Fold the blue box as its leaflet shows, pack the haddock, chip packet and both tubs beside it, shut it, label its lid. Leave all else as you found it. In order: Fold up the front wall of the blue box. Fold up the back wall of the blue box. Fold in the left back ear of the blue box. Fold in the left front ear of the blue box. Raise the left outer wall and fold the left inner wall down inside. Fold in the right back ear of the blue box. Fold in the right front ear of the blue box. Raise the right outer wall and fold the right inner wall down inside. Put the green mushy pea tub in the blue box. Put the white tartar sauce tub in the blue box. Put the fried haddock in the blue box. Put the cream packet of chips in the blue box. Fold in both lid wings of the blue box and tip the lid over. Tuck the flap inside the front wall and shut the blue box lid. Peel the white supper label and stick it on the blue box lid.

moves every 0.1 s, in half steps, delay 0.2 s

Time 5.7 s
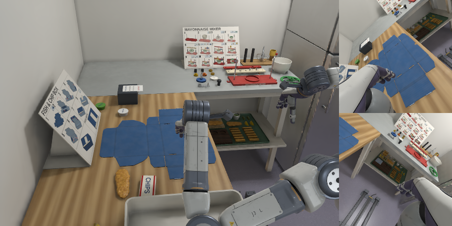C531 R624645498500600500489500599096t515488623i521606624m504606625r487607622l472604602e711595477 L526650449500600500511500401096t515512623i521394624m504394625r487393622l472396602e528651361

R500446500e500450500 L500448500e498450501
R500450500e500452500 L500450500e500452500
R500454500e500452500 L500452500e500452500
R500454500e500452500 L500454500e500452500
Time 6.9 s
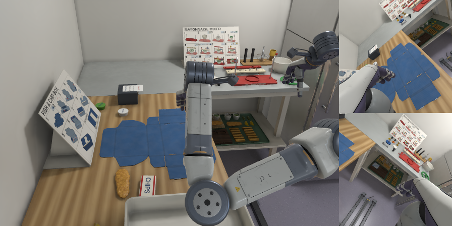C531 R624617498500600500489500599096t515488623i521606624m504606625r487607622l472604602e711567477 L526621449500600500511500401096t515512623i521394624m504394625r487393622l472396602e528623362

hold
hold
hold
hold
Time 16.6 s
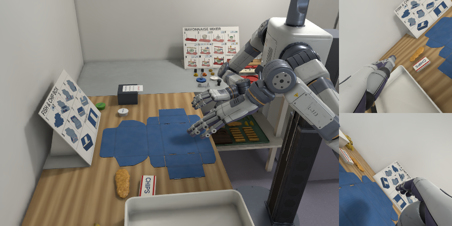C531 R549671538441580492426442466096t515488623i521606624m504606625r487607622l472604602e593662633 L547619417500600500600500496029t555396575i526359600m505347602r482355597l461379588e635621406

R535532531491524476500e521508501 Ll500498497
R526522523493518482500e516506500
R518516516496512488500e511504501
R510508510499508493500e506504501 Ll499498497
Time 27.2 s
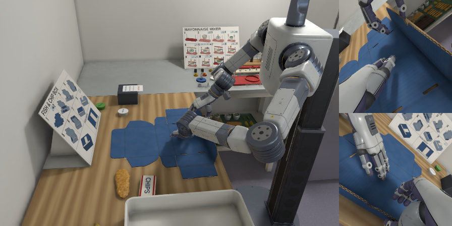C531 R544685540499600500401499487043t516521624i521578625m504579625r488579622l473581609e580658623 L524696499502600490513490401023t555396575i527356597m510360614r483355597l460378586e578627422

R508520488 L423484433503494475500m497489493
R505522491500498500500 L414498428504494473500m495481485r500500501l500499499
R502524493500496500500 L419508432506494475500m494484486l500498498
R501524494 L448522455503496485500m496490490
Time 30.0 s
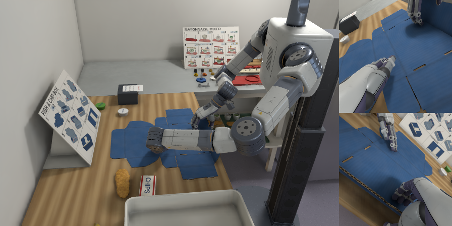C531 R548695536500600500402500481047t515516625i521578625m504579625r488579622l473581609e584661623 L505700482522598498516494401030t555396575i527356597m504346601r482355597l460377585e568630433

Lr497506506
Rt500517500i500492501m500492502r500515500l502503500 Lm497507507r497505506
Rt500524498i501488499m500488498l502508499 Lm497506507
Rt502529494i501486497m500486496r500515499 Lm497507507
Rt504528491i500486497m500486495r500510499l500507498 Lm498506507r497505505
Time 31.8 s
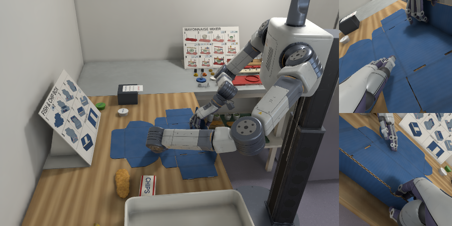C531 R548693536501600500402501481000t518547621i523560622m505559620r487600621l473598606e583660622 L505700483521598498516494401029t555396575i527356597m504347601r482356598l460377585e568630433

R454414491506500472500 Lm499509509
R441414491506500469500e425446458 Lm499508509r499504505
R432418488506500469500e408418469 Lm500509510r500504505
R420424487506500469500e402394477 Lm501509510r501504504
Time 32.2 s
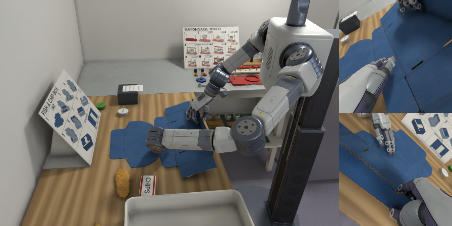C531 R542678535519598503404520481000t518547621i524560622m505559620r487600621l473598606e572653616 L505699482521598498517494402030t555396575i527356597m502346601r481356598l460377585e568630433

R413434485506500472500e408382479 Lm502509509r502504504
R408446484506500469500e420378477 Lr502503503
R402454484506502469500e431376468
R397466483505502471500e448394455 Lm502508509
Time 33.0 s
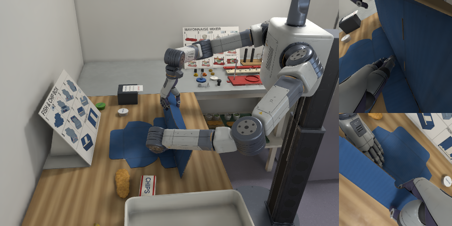C531 R513658531555583510418556484000t518548621i524560622m505560621r487600621l473598605e547616602 L505700482521598498518494402030t555396575i527356597m504346602r482355597l460377585e568630432

R564524510495500522500
R587536512495500529500
R587546512495500529500
R583556510495500529500e528542557 Lm502508509
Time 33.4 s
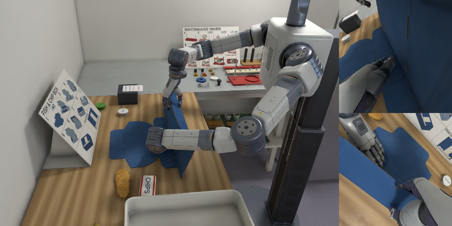C531 R522661533545589508413546483000t518548620i524560622m505560621r487600621l472599605e549621610 L505700482521598498518494402030t555396575i527356597m504346602r482355597l460377585e568630432

R574560509494502528500 L507516497r501503504
R563558508494502525500 L514504489489500506500
R551554505496500521500 L524488478489496519500m502507507e543474445
R539552504497500518500 L535474464490492529500m502507507r501502502
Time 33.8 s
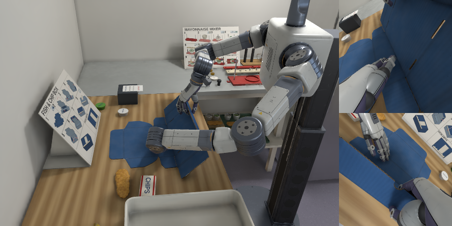C531 R537671535527596505406528482000t518548621i524560622m505560621r487600621l472599605e555630619 L505699482520598498518494402030t555396575i527356597m504346602r483355598l460377585e569630431

R535554502497500518500 L540460455494488531500m501507507
R537564504495500519500 L548452441500480523500m499498498r499498497
R535570505496500521500e540552514 L552450425506472511500m498494494
R528572506495500517500e539548510 L554460410508466504500m498494493r499498498
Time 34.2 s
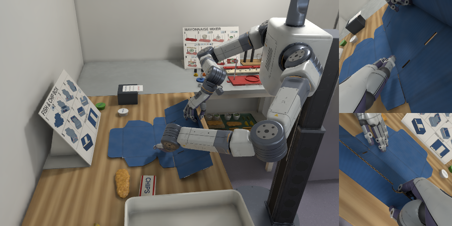C531 R543682535514599502403515481000t518548621i524561623m505559620r487600621l472599605e560636623 L512693473502600495528495404026t555396575i527356597m506353609r483357600l460377585e584622415

R518568503499500511500e531538506 L549472401507464502500m499496495
R508560501500500503500e520524502 L541484395504464502500
R504552499502500496500e513516497 L531494398502466499500m500499499
R500530500501502494500 L517500432502478499500
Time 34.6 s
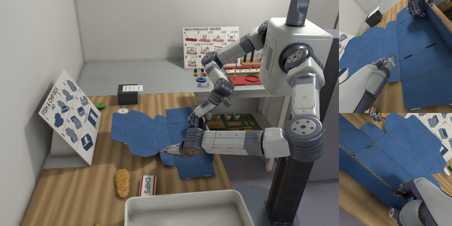C531 R547695536506600501402506480000t518548621i524560622m505559620r487600621l472599605e566644624 L521686455500600500550500413030t555396575i527356597m504347602r482355598l460377585e602610404

hold
hold
Rr500500501 L494504499499500498500
hold
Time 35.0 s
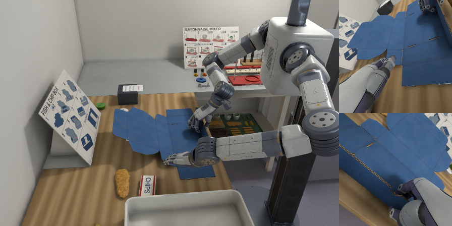C531 R547695536506600500402506481000t518547621i524559622m505559619r488600621l472599605e566644624 L524686446500600501558501419030t555396575i527356597m504347602r482355598l460377585e606606403

Rt503526485
Rr499501501 L496502498
Rt502526484
hold
R501528502 L492504499
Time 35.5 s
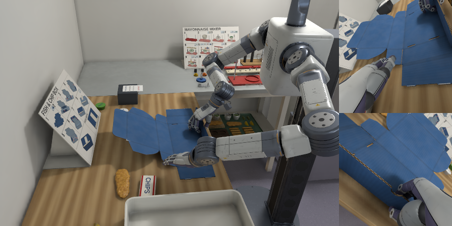C531 R547695536505600501402505481000t518547621i524560622m505559619r488600622l472599605e566644624 L524686446500600500558500419030t555396575i527356597m504347602r482355598l460377585e606606403

L490504498
hold
hold
hold
Lt504503498
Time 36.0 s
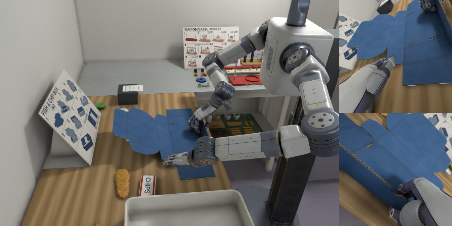C531 R547695536504600501402504481000t518547621i523560622m505559619r488600622l472599605e566644624 L523686446500600500558500419030t555396575i527356597m504347602r482355598l460377585e606606403

hold
Lt516508498
Lt532518496
Lt531518496
Lt528521494
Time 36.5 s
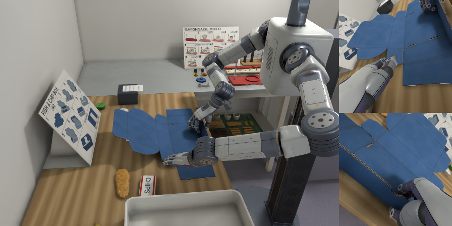C531 R547695536504600501402504481000t518547621i523560622m505559619r488600622l472599605e566644624 L523686446500600500558500419035t565402573i527356597m504347602r482355598l460377585e606606403

Lt523524491
Lt519524490
Lt515523491
Lt512522491
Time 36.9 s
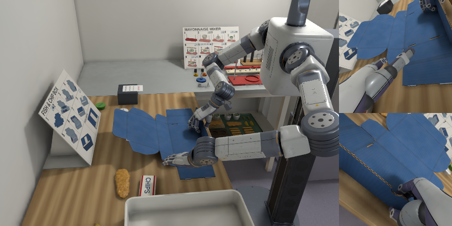C531 R547695536504600501402504481000t518547621i523560622m505559619r488600622l472599605e566644624 L523686446500600500558500419062t602429564i527356597m504347602r482355598l460377585e606606403

Lt510521491
Lt508521490
Lt506523489
L474512500t504524488
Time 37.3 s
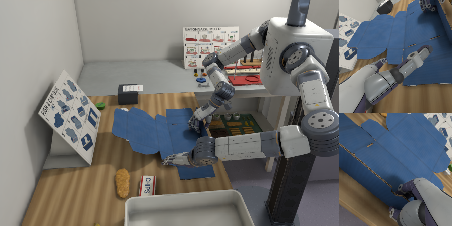C531 R547695536504600501402504481000t518547621i523560622m505559619r488600622l472599605e566644624 L523686446500600500558500419089t618456553i527356597m504347602r482355598l460377585e606606403

L434526501500502500500t502523489
L400538503t501522489
L384544503500504500500t499519491
L398542513
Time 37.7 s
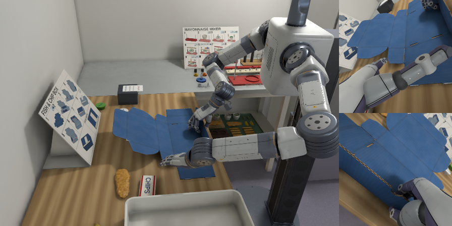C531 R547695536504600501402504481000t518547621i523560622m505559619r488600622l472599605e566644624 L516689446500600500558500418096t623484539i527356597m504347602r482355598l460377585e598614406

L414538531t499506497e425542550
L438530547498502501500
L458524560498504501500
L474514567500506500500
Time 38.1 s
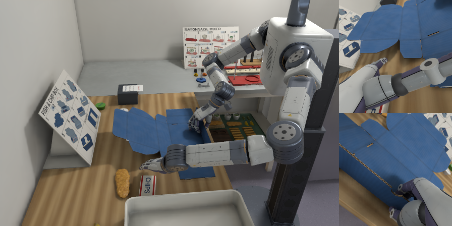C531 R547695536504600501402504481000t518547621i523560622m505559619r487600622l472599605e566645624 L498696451500600500556500417096t622499532i527356597m504347602r482355598l460377585e583623416

L481500569500508500500
L489478563500516500500
L500454557500524500500
Rt504526484r501501499 L516438549500530500500
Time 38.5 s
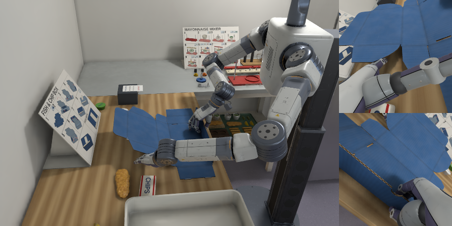C531 R547695536504600501402504481000t518547621i523560622m505559619r487600622l472599605e566644624 L494697463500600500553500415096t622499532i526357598m504347602r482355598l460377585e578626421

Rr502501498 L530434540500536500500
Rt503526484r503502497 L543444537500540500500
Rr504502498 L550460537502540499500e504480489
Rt502526484r505501500 L560478536500536497500
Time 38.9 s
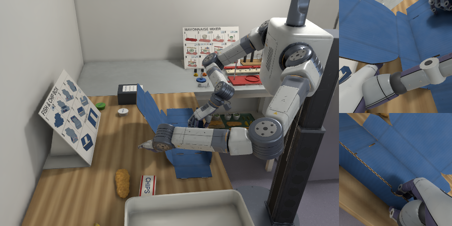C531 R546695536504600501402504482000t518547621i524560622m505559619r486600621l472599605e566644624 L498686472500600500534500406096t622499532i526357597m504347602r482355598l460377585e577622420

Rr503498502 L568498533499526498500
R508526501500498497500 L569514529500518500500
R510526502499498506500 L560522521
R513526503497498515500t503526484r496499501 L545526515
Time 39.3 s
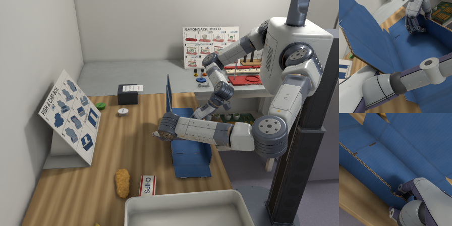C531 R546696536505600500402505482000t518547621i523560622m505559619r490601620l472599605e566644624 L510682479500600500513500401096t622499532i525357598m504347602r482355598l460377585e581620417

R514526504496500524500 L533526509
R514524504495500529500r497501500 L526530507
R513524503495500532500e521522504 L523538507
R510524502496500524500t502526484e514516502 L523544507
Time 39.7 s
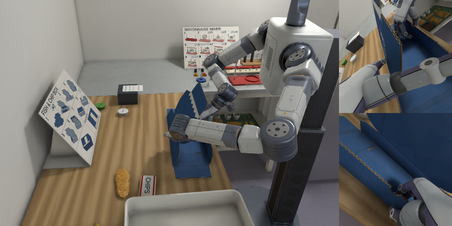C531 R547696536490599497402489481000t518548621i524560622m505559619r487600622l472599605e570647625 L519686481500600501511501401096t622499532i524356597m504347602r482355598l460377585e585621414

L521548504i502501501
L517542502
hold
R501520502502500493500 L494504499
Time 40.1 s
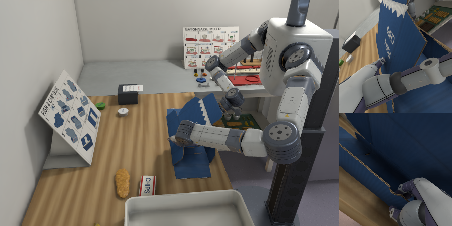C531 R547696536474596494405474482000t518548620i524561622m505560619r487600621l472599605e571649626 L523693482499600502512502401096t622499532i522352591m504347602r482355598l460377585e588623414

R501520502504498489500 L469470494
R498518501506498479500 L442454480490498498500e465482510
R496518501508500468500 L416456457492492499500
R494516499510500458500 L419484434494480499500
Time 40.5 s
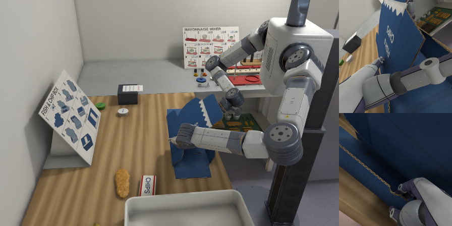C531 R547696536477597495405476481000t518548620i524561622m505560619r487600621l472599605e570648626 L520691482500600503512503401096t622499532i525354594m504346602r482355598l460377585e585622415

R496516501509500454500 L438512417497470500500
R496518501511500453500 L474532408500462500500
R497518500509500454500e482482487 L512536406500458500500
R500518500508500462500 L528526426498466501500
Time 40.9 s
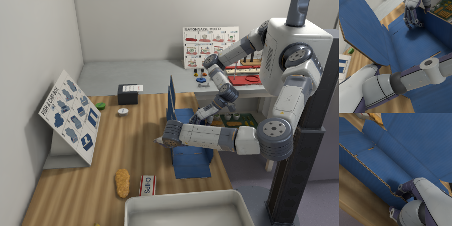C531 R546696536500600499402500481000t518548620i524561622m505560619r487600621l472599605e567645624 L507688469501600500526500404096t622499532i526356597m504346602r482355598l460377585e584621415

R503520500506500475500t503526484r501499502 L520514461498482501500
Rr501495504
Rr501494504 L496504501
L496502501500500500500
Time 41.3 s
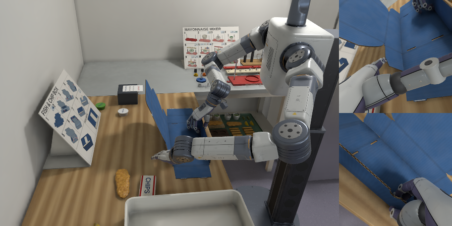C531 R546695535514599504403515482000t518548621i524561622m505560620r487601620l472599605e564643622 L511692457500600500544500410096t622499532i526356597m504347602r482355598l460377585e591619410

R507524502t502527484r501494504 L497502500
L501504502
L526512510500496500500
L555520520500492500500
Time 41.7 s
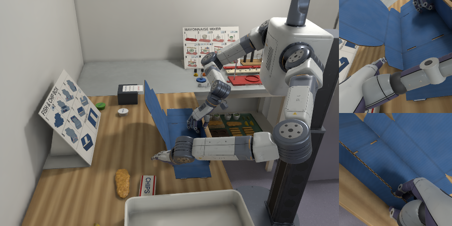C531 R546695535513599505403513482000t518547621i524561622m505559620r488600621l472599605e564643622 L511692457500600500544500410096t622499532i526357597m504347602r482355598l460377585e592619410

L575516529
L577504538
L570494549499504498500
L562492561500506497500
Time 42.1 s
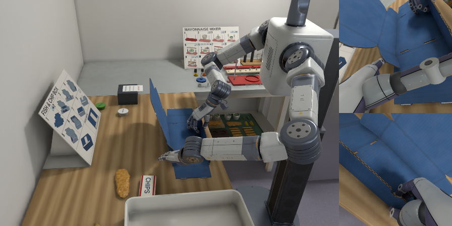C531 R546695535512599505402513482000t518548621i524561622m505559620r488600622l472599605e564643622 L522694461499600500548500412096t622499532i525356597m504347602r482355598l460377585e599614406

L545496572502510499500
L527500581502510499500
L505508586e465528518
L490510583500500500500
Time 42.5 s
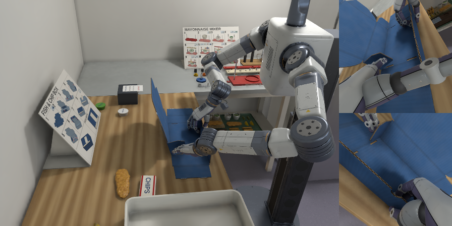C531 R546695535512599505402513482000t518548621i524561622m505559620r488600622l472599605e564643622 L533693473500600500544500410096t622499532i526357597m503347603r482355598l460377585e601614406

L486508555
L494500521499498498500
L511468478489496493500
L531438452481494489500
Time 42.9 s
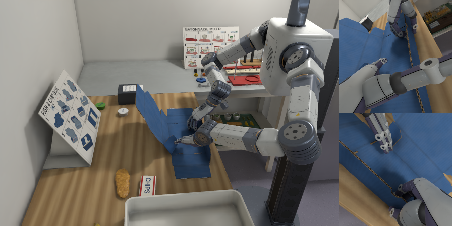C531 R546695535512599505403513482000t518548621i524561622m505559620r488600622l472599605e564643622 L533694486500600500544500410096t622499532i527357597m504347602r482355598l460377585e595618409

L551432433482492491500
L567452423491490495500
L578476419499488498500
L584488417504488502500
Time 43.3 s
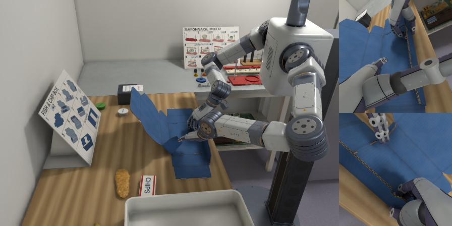C531 R546695535512599505403513482000t518548621i524561622m505559620r488600622l472599605e564643622 L541684477505599490547489412096t622499532i527357597m504347602r482355598l460377585e604606403

L591500422507488502500
L591510432508488504500
L597530455509488505500
L593548479509490505500
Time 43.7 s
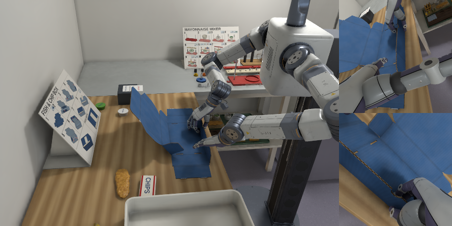C531 R546695535512599505402513482000t518548621i524561622m505559620r488600622l472599605e564643622 L558681462504600494554493416096t622499532i527357597m504347602r482355598l460377585e623586400

L559570504508496504500
L511576517506504501500
L458556518502512499500
L424524510497516497500
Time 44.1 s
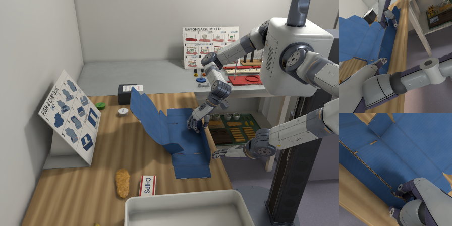C531 R546695535512599505402513482000t518548621i524561622m505559620r488600622l472599605e564643622 L573691459500600499559500419096t622499532i527357597m504347602r482355598l460377585e624584400

L407496508492522496500
L406484514485528491500
L407478518480532491500
L410478526477534490500m499498497
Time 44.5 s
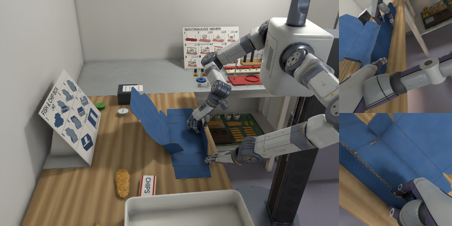C531 R546695535512599505402513482000t518548621i524561622m505559620r488600622l472599605e564643622 L560695461502600497549496413096t622499532i527357597m506348603r480356598l460377585e616596400

L415476532475536492500r504501501e422566522
L421474536477536493500m498499498r502500500e413556529
L430474541475534494500
L442474549473534496500m499499499
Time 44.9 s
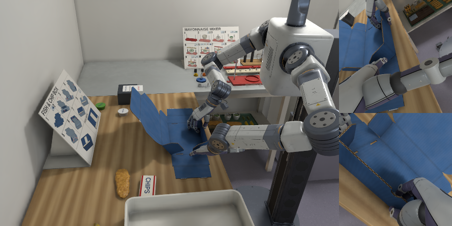C531 R546695535512599505402513482000t518548621i524561622m505559620r488600622l472599605e564643622 L544691465505598481527481406096t622499532i527357597m506348603r482356598l460377585e601609404

L455474559473532496500
L469476566473532499500
L492478573476530499500
L512482572479528499500
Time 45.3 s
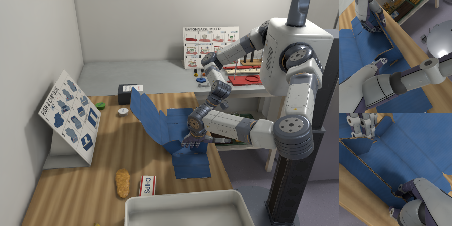C531 R546695535512599505402513482000t518548621i524561622m505559620r488600622l472599605e564643622 L534685474502593464505464407096t622499532i527358598m504347602r483355598l460377585e584616413

L516488551487518500500
L505492516497506500500
L495476468512494498500
L489458429523486497500
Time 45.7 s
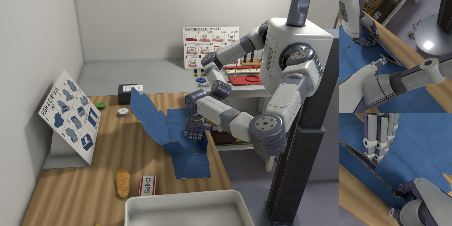C531 R546695535512599505403513482000t518548621i524561622m505559620r488600622l472599605e564643622 L536681486495588453491453412096t622499532i526357598m504347602r483355598l460377585e576619419

L495470401527482499500
L505500391527484499500
L512522388526488500500
L513528389523488500500
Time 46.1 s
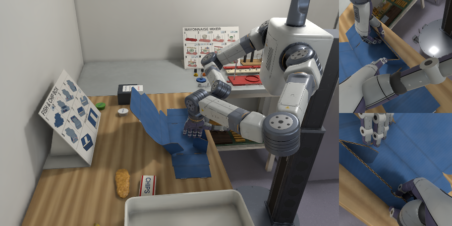C531 R546695535512599505402513482000t518548621i524561622m505559620r488600622l472599605e564643622 L536676473499594466498466406096t622499532i527357597m504347602r483355598l460377585e591611408

L516532389520490499500
L520536394518490501500
L524542396514492502500
L528544401510494500500
